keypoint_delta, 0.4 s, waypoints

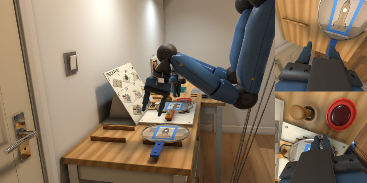R 210 375 1449, -3 99 14, 96 -1 27, 14. L 37 292 912, -29 96 3, 92 29 -28, 54. Base. Camera 443, -1 23 97, 100 6 0

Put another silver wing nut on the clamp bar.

R472486363497498486461499496 L500500500 B500500500
